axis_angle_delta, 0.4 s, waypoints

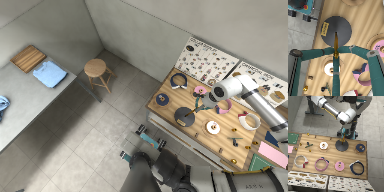R 427 -129 287, 0 0 -100, 98 -21 0, 8, tips 0 -10 199, 10 5 199, -8 6 199. Base. Camera 62 25 1037, 29 21 -93, 58 -82 0

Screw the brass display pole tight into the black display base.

position: 0.0 0.1 0.0; rotation: 0.00 0.00 -1.00 57.3; gripper: 0.0; thumb: 0.0 0.5 -0.2; index: -0.9 -0.5 -0.3; middle: 0.7 -0.6 -0.3
base: 0.0 0.0 0.0
